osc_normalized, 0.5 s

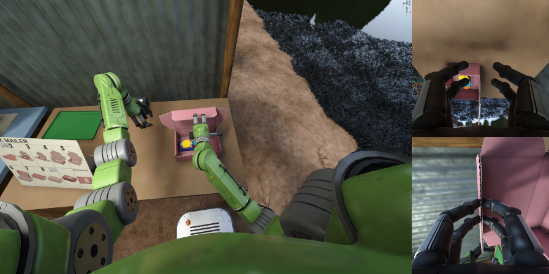R 559 -37 252, 98 -1 -19, -19 1 -98, 0, tips 18 -5 145, 18 7 146, -18 8 146, -18 -5 145. L 623 234 189, -3 -29 -96, 100 0 -3, 44, tips 18 30 147, 18 -30 146, -18 -30 147, -18 30 146. Base. Camera 101 -8 812, 52 -7 -85, -14 -99 0

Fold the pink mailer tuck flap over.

[0.052, 0.008, 0.142, 0.003, 0.468, 0.013, 1.00, 0.000, 0.000, 0.000, 0.000, 0.000, 0.000, 0.000, 0.000, 0.000, 0.000, 0.000, 0.000, 0.000, 0.000, 0.000, 0.000, 0.000, 0.000, 0.31, 0.000, 0.000, 0.000, 0.000, 0.000, 0.000, 0.000, 0.000, 0.000, 0.000, 0.000, 0.000, 0.000, 0.000, 0.000]
